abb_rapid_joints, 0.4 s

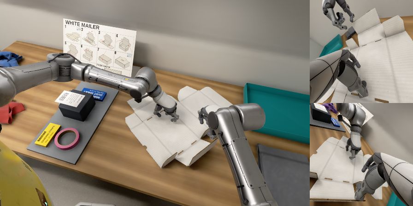R joints 54 42 -49 101 73 -65 -7, 664 -86 132, -2 0 -100, 40 92 -1, 24, tips 15 22 122, 17 78 124, 7 47 80, -11 44 71. L joints 46 44 -59 101 64 -50 -4, 640 104 22, 1 -1 -100, -45 89 -1, 29, tips 15 -21 123, 16 -86 125, 7 -47 80, -11 -44 72. Torso joints 761. Base. Camera 233 -254 754, 45 48 -76, 75 -66 3
T_ROB_R: MoveAbsJ [53.6,41.8,-48.7,100.9,73.4,-65.3,-7.1], vmax, fine, tool0;
T_ROB_R: g_MoveTo 24.2;
T_ROB_R: Set_thumb [15.0,22.0,121.8];
T_ROB_R: Set_index [16.9,78.2,123.6];
T_ROB_R: Set_middle [6.6,46.6,79.7];
T_ROB_R: Set_ring [-10.6,43.7,70.7];
T_ROB_L: MoveAbsJ [46.5,44.2,-59.3,101.0,64.1,-49.8,-3.8], vmax, fine, tool0;
T_ROB_L: g_MoveTo 29.4;
T_ROB_L: Set_thumb [14.7,-20.8,123.3];
T_ROB_L: Set_index [15.7,-85.7,125.2];
T_ROB_L: Set_middle [7.1,-47.1,79.9];
T_ROB_L: Set_ring [-11.0,-43.5,71.5];
Set_torso [761.1];
Set_base [0.0,0.0,0.0];

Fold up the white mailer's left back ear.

T_ROB_R: MoveAbsJ [58.1,29.9,-52.5,86.1,64.0,-61.6,-0.9], vmax, fine, tool0;
T_ROB_R: g_MoveTo 26.5;
T_ROB_R: Set_thumb [15.0,21.0,121.8];
T_ROB_R: Set_index [16.8,80.8,123.5];
T_ROB_R: Set_middle [6.6,46.6,79.8];
T_ROB_R: Set_ring [-10.6,43.3,71.4];
T_ROB_L: MoveAbsJ [47.6,46.1,-56.9,93.8,75.1,-46.6,-16.1], vmax, fine, tool0;
T_ROB_L: g_MoveTo 27.5;
T_ROB_L: Set_thumb [14.8,-20.3,123.0];
T_ROB_L: Set_index [16.1,-80.4,123.3];
T_ROB_L: Set_middle [7.1,-47.1,79.5];
T_ROB_L: Set_ring [-11.0,-43.5,71.6];
Set_base [-0.1,0.0,0.0];
